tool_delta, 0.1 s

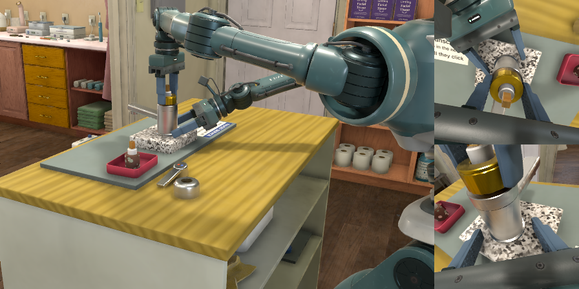R -108 386 1259, -88 43 -17, -19 0 98, 81. L -126 298 1255, 1 100 0, -44 0 -90, 49. Base. Camera 442, 1 32 95, 100 -3 0

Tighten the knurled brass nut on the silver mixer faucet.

R489498505501497499500 L498501501500500500498 B500500500
